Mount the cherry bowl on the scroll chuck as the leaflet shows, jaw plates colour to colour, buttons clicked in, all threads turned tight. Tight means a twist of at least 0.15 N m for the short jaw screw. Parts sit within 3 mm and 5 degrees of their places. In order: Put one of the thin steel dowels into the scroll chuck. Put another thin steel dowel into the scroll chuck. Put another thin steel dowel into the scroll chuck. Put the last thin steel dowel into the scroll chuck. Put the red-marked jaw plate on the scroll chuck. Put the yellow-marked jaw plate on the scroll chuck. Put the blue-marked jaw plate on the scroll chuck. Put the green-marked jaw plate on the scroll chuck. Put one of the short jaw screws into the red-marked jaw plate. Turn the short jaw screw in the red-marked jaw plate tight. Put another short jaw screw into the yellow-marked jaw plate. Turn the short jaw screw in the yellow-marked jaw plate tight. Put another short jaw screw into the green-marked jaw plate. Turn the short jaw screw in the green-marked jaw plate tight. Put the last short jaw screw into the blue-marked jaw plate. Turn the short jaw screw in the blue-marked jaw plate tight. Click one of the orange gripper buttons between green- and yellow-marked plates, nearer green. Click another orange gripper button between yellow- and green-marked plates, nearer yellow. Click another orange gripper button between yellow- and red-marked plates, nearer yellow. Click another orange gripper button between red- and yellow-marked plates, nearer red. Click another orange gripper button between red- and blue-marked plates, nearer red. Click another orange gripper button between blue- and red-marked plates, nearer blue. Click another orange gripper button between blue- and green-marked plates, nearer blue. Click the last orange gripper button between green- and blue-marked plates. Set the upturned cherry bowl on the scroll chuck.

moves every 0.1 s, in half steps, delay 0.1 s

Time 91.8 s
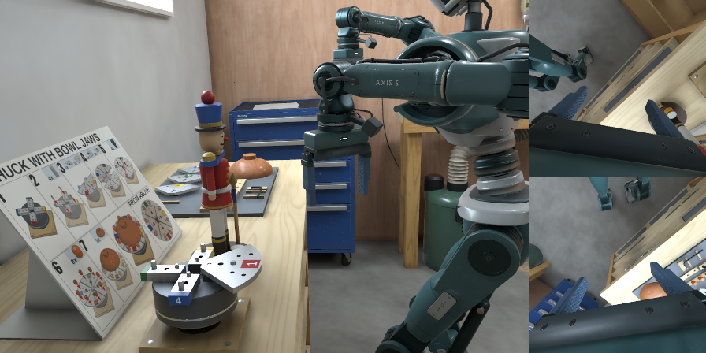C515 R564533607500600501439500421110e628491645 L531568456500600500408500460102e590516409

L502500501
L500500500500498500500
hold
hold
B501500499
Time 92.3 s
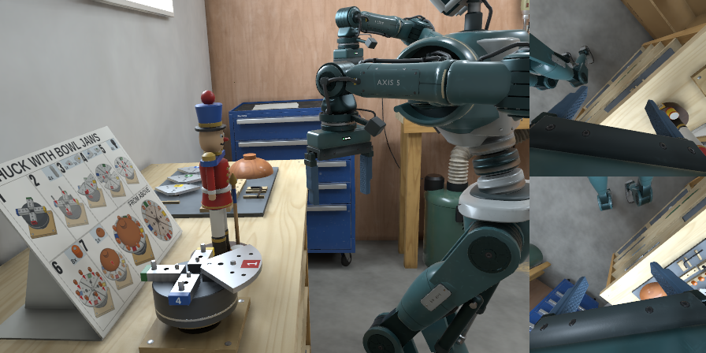C515 R564533607500600501439500421110e628491645 L532568456500600500409500459102e590516409

B505500492
B512499479
B520498463
B528497450
B535497438
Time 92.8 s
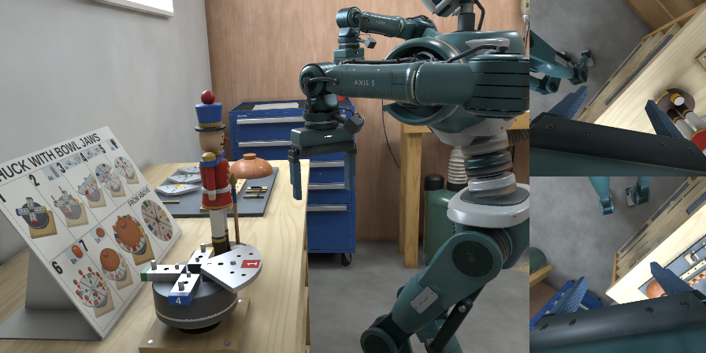C515 R567533618500600501432500427110e634491650 L520568470500600500405500468102e574516418

B540496430
B542495425
B542495424
B540495427
B537496433
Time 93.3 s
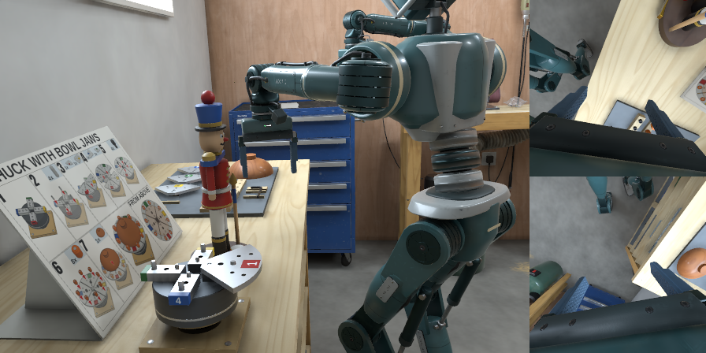C515 R579533647500600501415500447110e652491660 L495568517500600500400500494102e533516452

B533497442
B526498453
B518498467
B509499482
hold
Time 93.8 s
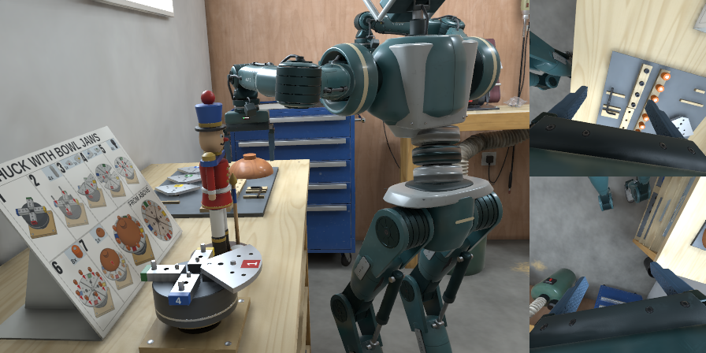C515 R590533662500600500408500460110e664491663 L487568546500600500400500509102e515516476

hold
hold
hold
hold
hold
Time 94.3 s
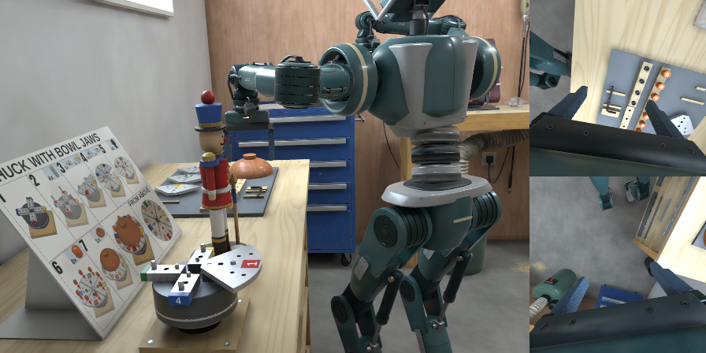C515 R589533661500600501408500460110e663491663 L487568545500600500400500509102e515516475

L497500500500498500500
L485504509500488500500
L469510519500476500500
L445518533500458500500
L425524542500444500500
L413526550499434502500e420504556
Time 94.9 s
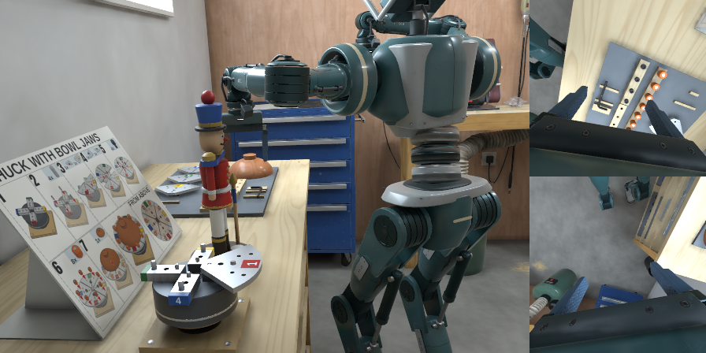C515 R589533661500600501408500460110e663491663 L479571550500600500401500487102e504515481

L407526553499432502500e423510559
L406528555499430502500e428512563
L407528553500428500500
L407528553500428503500
L407526553500430503500
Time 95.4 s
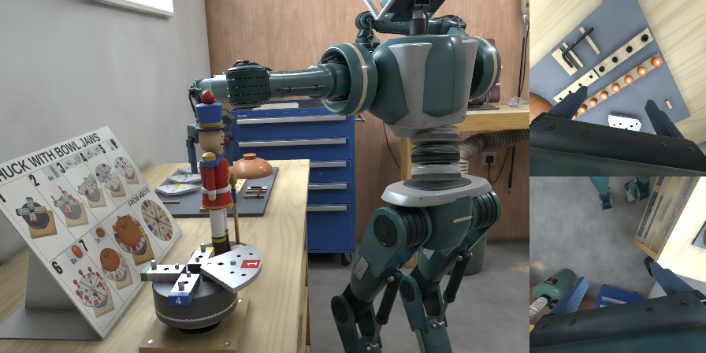C515 R589533661500600501408500460110e663491663 L455578563501600500427501431102e486517498

L407528553499430502500
L409526552499432502500
L419524545500440503500
L435524535500452503500
L459528521500468503500
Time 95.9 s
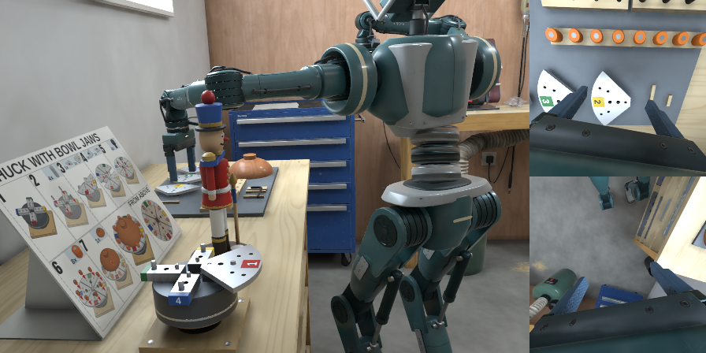C515 R589533661500600501408500460110e663491663 L433585576501600500477500403102e475520518

L478530511502484501500
L492524504
L499514502
L500506500
hold
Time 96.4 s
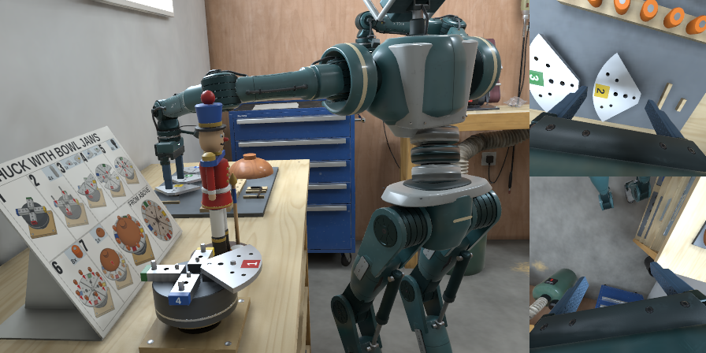C515 R589533661500600501408500460110e663491663 L428590579500600500488500401102e474521521

hold
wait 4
L501500498
hold
hold
hold
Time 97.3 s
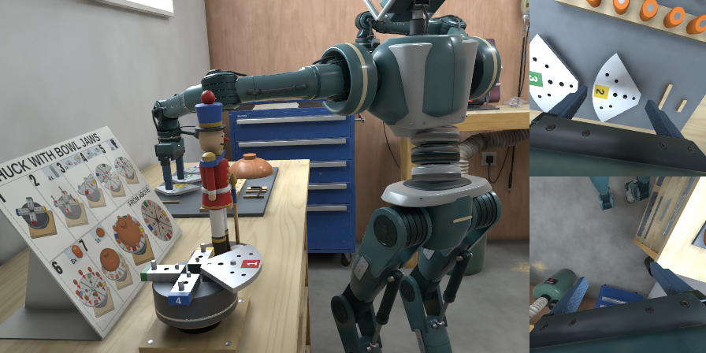C515 R589533661500600501408500460110e663491663 L428590578500600500488500401102e474521520

L499512502
L499524502500498500500
L499528502
L499524502
L500518500
L500510500
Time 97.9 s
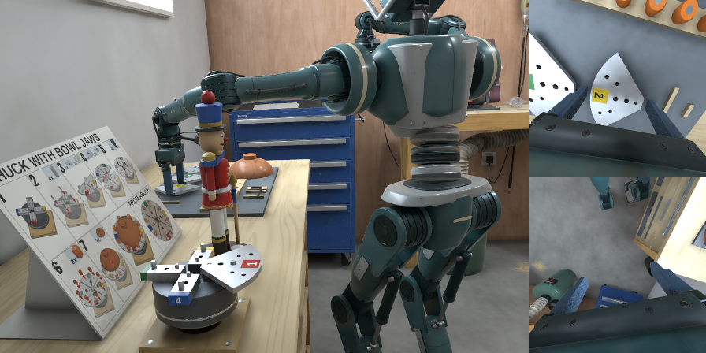C515 R589533661500600501408500460110e663491663 L428596579500600500488500401102e474522522

L500504500
hold
L500500500500500500460
L500500500500500500460
L500500500500500500460
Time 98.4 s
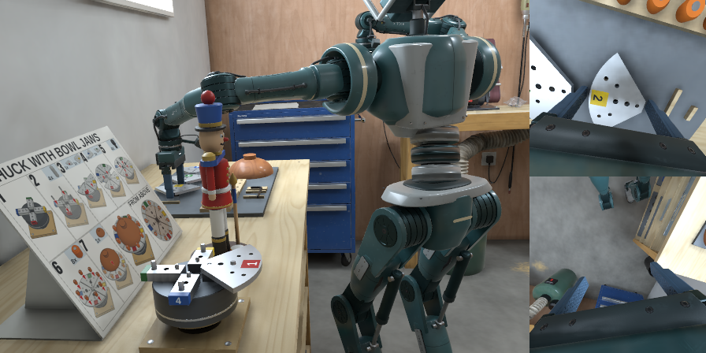C515 R589533661500600501408500460110e663491663 L428597579500600500488500401094e473522522

L500500500500500500460
L500500500500500500490
L500500500500500500490
L500500500500500500490
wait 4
L500482500
L501462498
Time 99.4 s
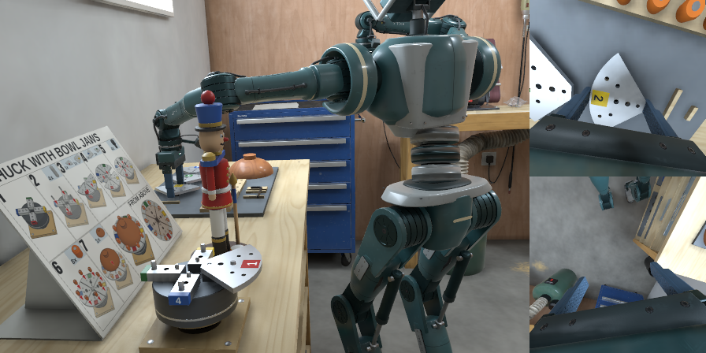C515 R589533661500600501408500460110e663491663 L428596579500600500488500401088e474522522

L507450495500502500500
L522452489500506500500
L547460474500514500500
L571466460500522500500
L586470449498528499500e540488419
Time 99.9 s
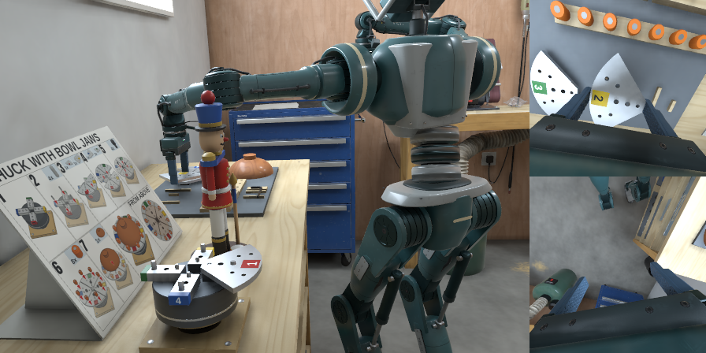C515 R589533661500600501408500460110e663491663 L437585574499600500479500402088e478518511

L594468445498530499500e547490420
L598468443500530497500e553492422
L600468445501530498500e560490423
L600470445500530497500e564492428
L597468445498530499500
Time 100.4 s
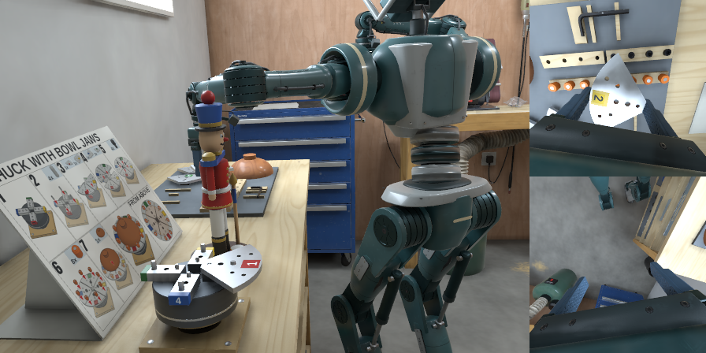C515 R589533661500600501408500460110e663491663 L462577560499600500454500411088e492516491

L598468443498530499500
L594468445501528498500
L582474453500524497500e572496453
L566480464500520497500e562506463
L542486477498514499500e540506476
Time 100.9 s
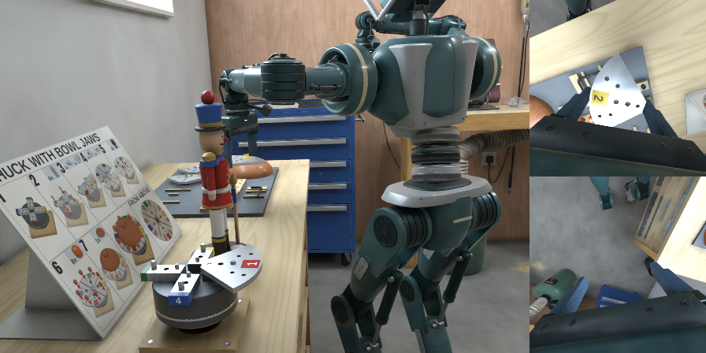C515 R589533661500600501408500460110e663491663 L484570547499600500435500424088e511515477

L524492486500508500500e526500487
L511496493
L504498498
hold
hold
B497500503
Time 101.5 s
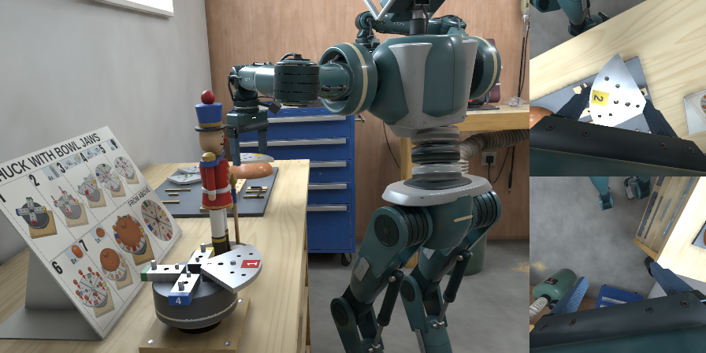C515 R589533661500600501408500460110e663491663 L487569545499600500433499426088e515515476

B488500513
B475501527
B462501541
B451500553
B442499563
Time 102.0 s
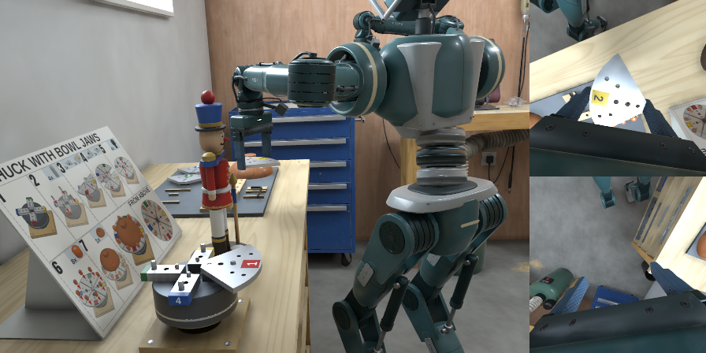C515 R585533649500600500412500453110e657491656 L493569525500600500439499421088e530515453

B436499569
B434499572
B434499572
B437499569
B442499563
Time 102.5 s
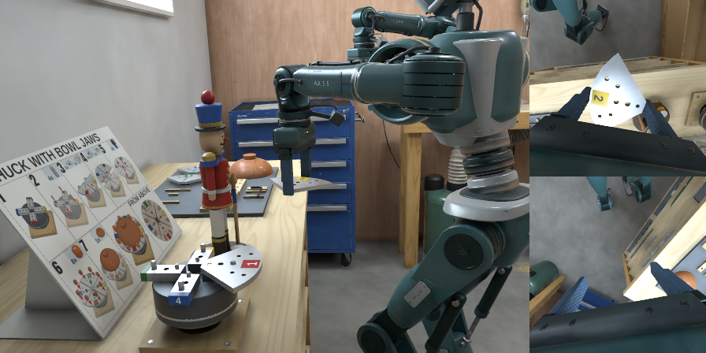C515 R578533611500600501427501432110e647491636 L520569468500600500461500408088e575515408

B451500554
B462500542
B474500529
B487500515
hold
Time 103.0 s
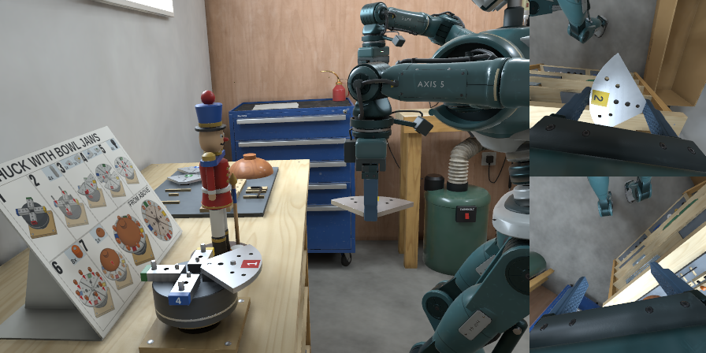C515 R580533587500600501438501421110e643491625 L545569437499600500476500403088e603515389

hold
hold
hold
hold
hold
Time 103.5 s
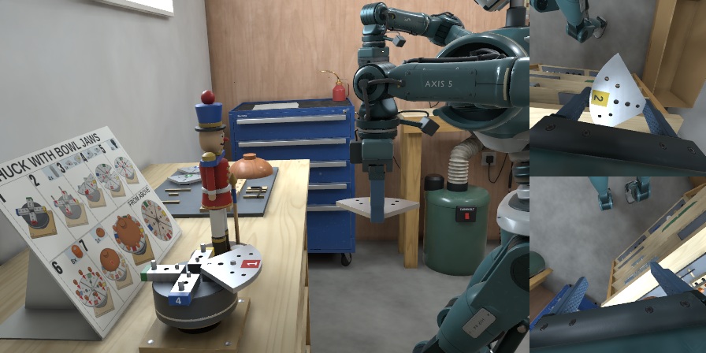C515 R579533588500600501439500421110e643491625 L545569437500600500476499403088e603515389

hold
hold
L483498496
L458498491500498500500
L426500486500496500500
L404500481500496500500
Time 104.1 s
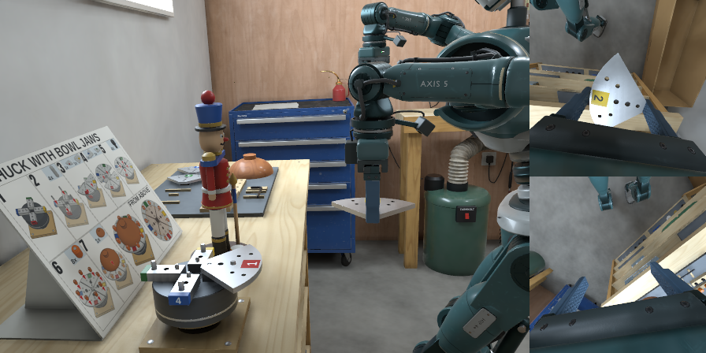C515 R579533588500600501439500421110e643491625 L539569436500600500477500403088e596514389

L391500478500496500500e413504509
L386498479499494502500e412508513
L384498478500494503500e416510517
L384498478500494503500e417510523
L384500478499494502500
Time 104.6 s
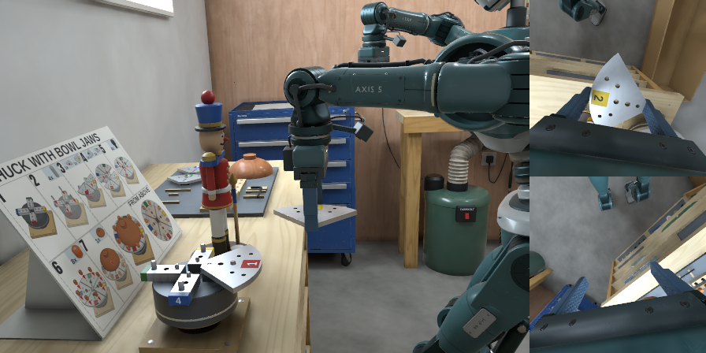C515 R579533588500600501439500421110e643491625 L508569429500600500482500402088e573516393

L384500478499496502500
L384498478499496502500
L387498477499494502500
L398498479
L413500483500496503500
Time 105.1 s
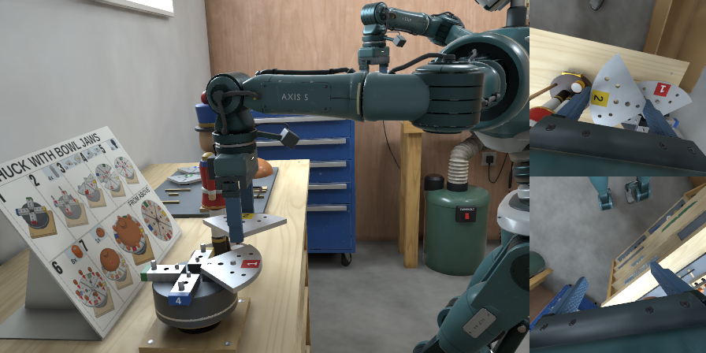C515 R579533588500600501439500421110e643491625 L481569424500600500487500401088e551518404

L440508487
L465514492499498502500
L485516496
L496512499
L500506500
